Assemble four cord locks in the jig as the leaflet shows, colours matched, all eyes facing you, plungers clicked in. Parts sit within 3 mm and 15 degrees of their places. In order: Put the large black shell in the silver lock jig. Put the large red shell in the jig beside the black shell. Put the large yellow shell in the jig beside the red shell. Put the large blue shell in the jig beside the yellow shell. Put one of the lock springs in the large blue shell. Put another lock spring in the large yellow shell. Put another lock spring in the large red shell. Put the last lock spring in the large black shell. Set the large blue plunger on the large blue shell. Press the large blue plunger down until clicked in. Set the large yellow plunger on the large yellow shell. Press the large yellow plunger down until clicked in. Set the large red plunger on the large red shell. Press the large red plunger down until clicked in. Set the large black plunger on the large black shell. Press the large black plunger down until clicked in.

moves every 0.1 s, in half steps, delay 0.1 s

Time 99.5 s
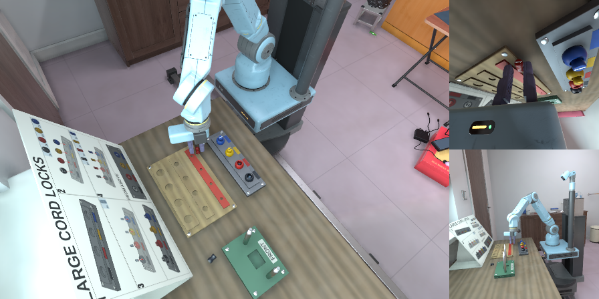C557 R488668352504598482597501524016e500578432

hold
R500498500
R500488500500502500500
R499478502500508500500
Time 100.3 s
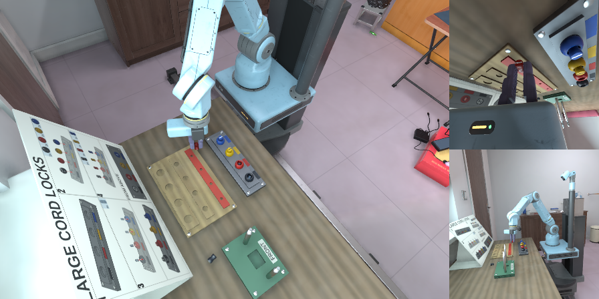C557 R487664354501599484600501509011e504576433

R486498527513570498500
R487500525514570497500
R487502525512568496500
R489504526510568495500
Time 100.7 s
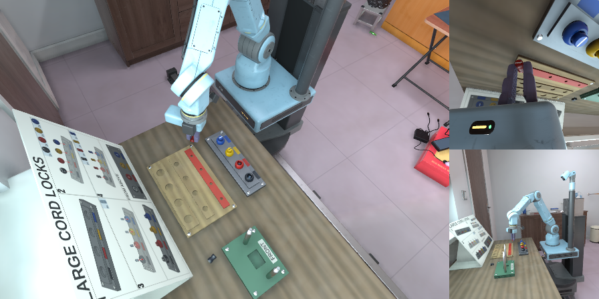C557 R484663359497600492594500466011e508575432

R490508522509564493500
R491510518509556493500
R493512514506540496500
R497512509503524497500
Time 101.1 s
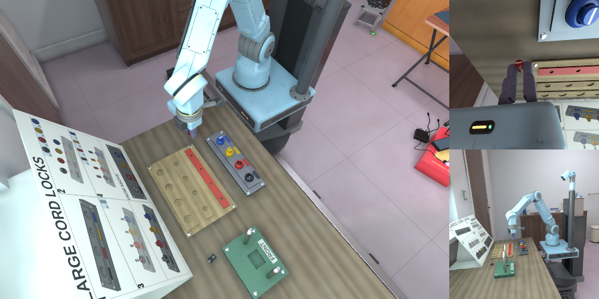C557 R482665364500600500567500426011e509576431

R499508504501510498500
hold
hold
hold
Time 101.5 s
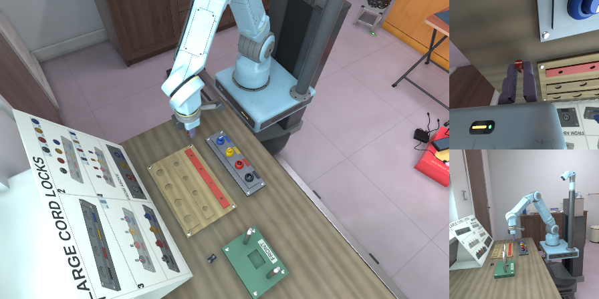C557 R481667365503600502554500416011e508576431

R503508499
R503514499
R501518498
R498514499
R500510500
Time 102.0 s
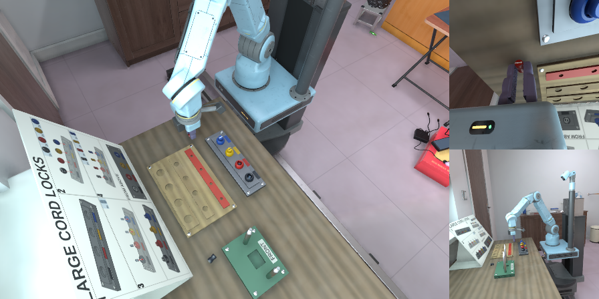C557 R482669365503600502554500416011e508576430

R500502500500500500510
R500502500500500500507
hold
hold
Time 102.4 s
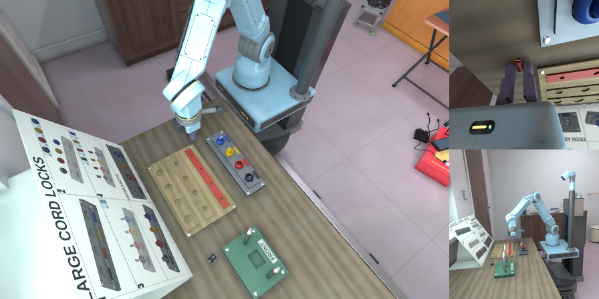C557 R482670365502600502554500416018e508577429

hold
R501500498
R503496497
R503486499
R502478501497500503500
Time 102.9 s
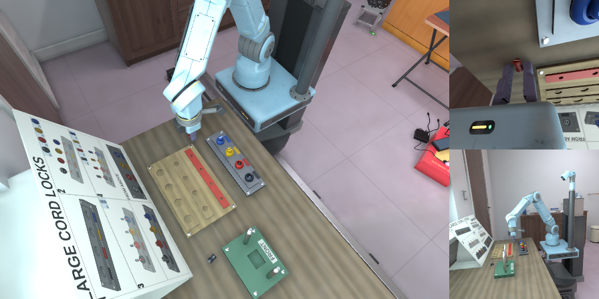C557 R482670365502600502554500416019e508577429

R504476501491500514500
R507478505482500525500
R508480507476500538500
R509482510470500547500
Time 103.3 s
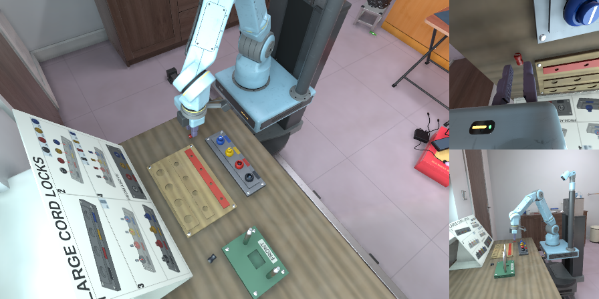C557 R483665365489599493554500416019e513573434

R511486506470500542500
R509488505474500537500
R507492505478500530500
R505496504483500524500
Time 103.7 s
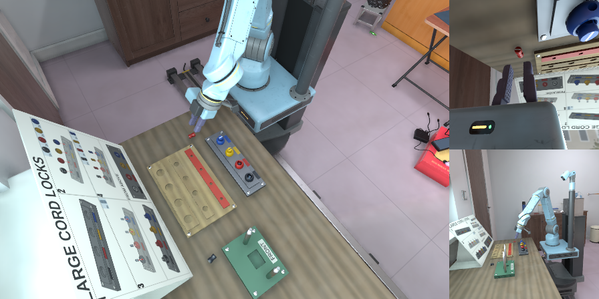C557 R485662367463590476554500416019e526568442

R504500501488500517500
R502502501492500510500
hold
hold
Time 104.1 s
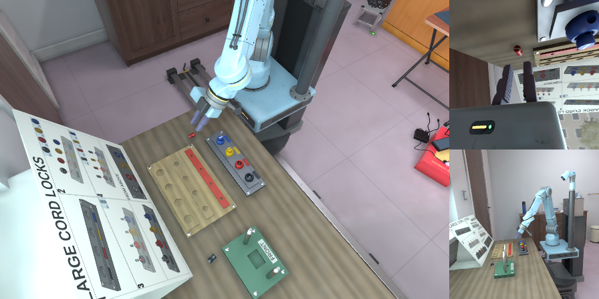C557 R486662367451581467555499417019e531567443

R499502497
R497516497502502501500
R492528497
R492530497501502498500
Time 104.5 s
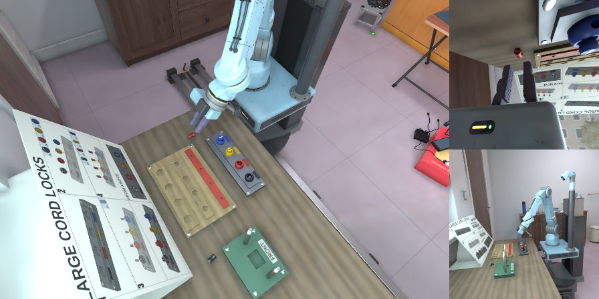C557 R485664367451581468554500416019e531567441

R494526498
R497520497
R499516497
R497510501
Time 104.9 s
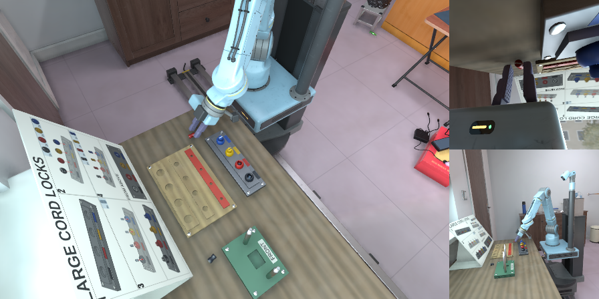C557 R484669366452582469554500416019e530569437

R497504503499500502488
hold
R500500500500500500500
hold
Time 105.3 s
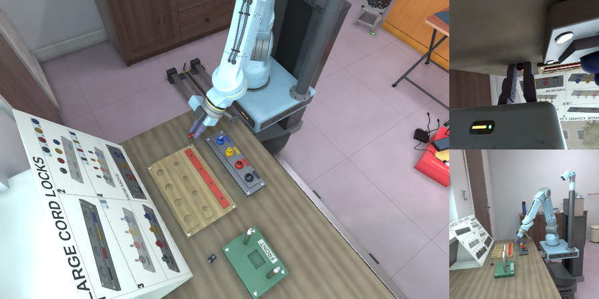C557 R484670366451581468554500416012e530569436

R500496500
R501484498
R503470499501502498500
R505462498505510491500
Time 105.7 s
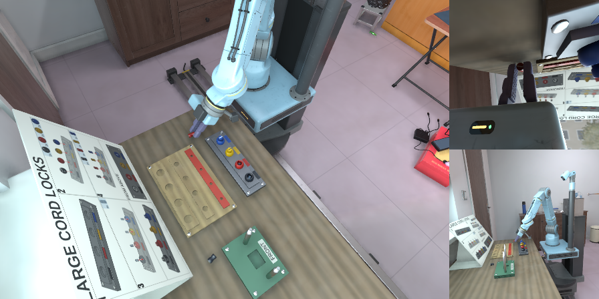C557 R484668366451581468554500416011e530569437

R514458492511518483500
R522460487517526470500
R532466482521532461500
R536472477519538454500
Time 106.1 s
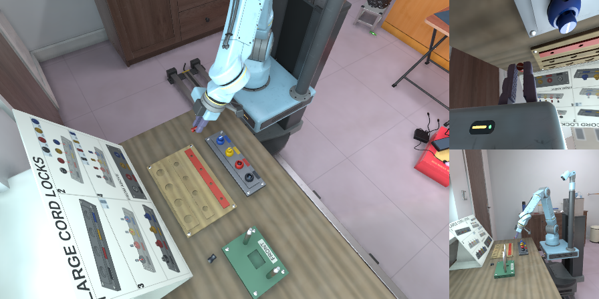C557 R487659364461590483540500408011e528568440

R541474475516542450500
R542480473513542447500
R540484472509542446500
R539486469505544446500
